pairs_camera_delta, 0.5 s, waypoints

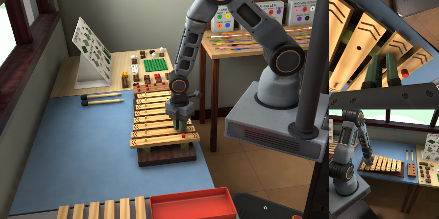R 59 62 1283, 6 85 52, 81 26 -52, 12. Base. Camera 805, -5 -86 -52

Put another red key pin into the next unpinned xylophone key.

position x=+0 y=+0 z=+0 rotation rx=+0.1 ry=+0.1 rz=-0.2 grip=+14 | base forward=+0 left=+0 turn_left=+0.0
